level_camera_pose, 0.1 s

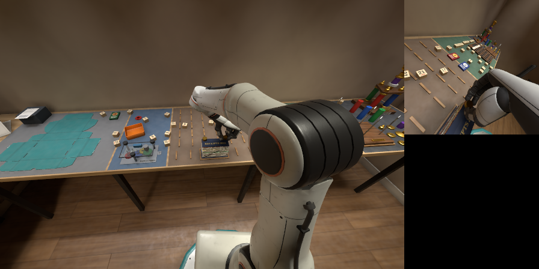R 122 554 560, -1 100 2, 96 1 26, 14, tips 20 47 177, 34 84 178, 9 83 177, -14 58 81, -31 59 74. Base. Camera 1433, 0 69 72, 100 0 0
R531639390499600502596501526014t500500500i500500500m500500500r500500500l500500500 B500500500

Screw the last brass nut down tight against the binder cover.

R531639390500600501598500481000t503516495i499493498m500496498r500501499l501500500
